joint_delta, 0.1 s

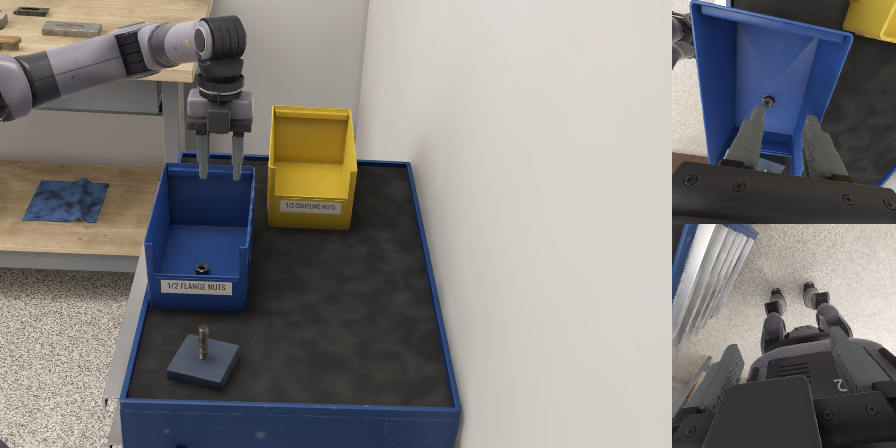R joints 129 0 -78 85 -51 102 -86, 275 50 305, 0 0 -100, 0 -100 0, 94. L joints 134 90 -110 102 -82 109 149, 344 495 168, 7 -7 -100, 71 70 0, 40. Torso joints 431. Camera 1236 -267 858, -54 63 -55, 73 68 7

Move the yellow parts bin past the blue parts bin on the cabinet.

R500499500499500500500500 L503561534440474523390500
